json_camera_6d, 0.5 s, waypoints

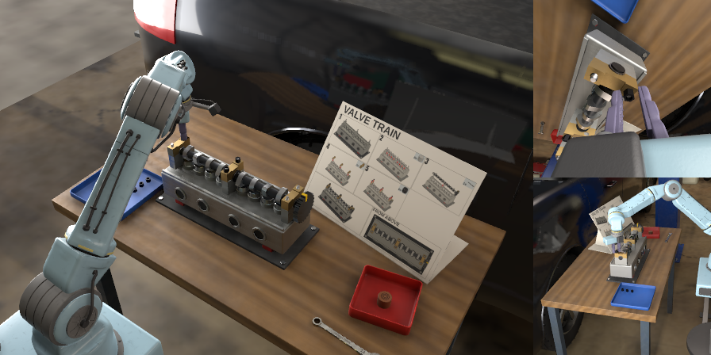R -224 -115 1447, 1 77 64, -14 -63 76, 21. Base. Camera 1030, 0 -77 -64
{"arm": {"position": [-0.224, -0.115, 1.447], "rotation": [-0.991, 0.094, -0.098, -0.135, -0.633, 0.762], "gripper": 0.021}, "base": [0.000, 0.000, 0.000]}

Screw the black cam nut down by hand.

{"arm": {"position": [-0.223, -0.116, 1.449], "rotation": [-0.985, 0.118, -0.127, -0.173, -0.628, 0.759], "gripper": 0.000}, "base": [0.000, 0.000, 0.000]}
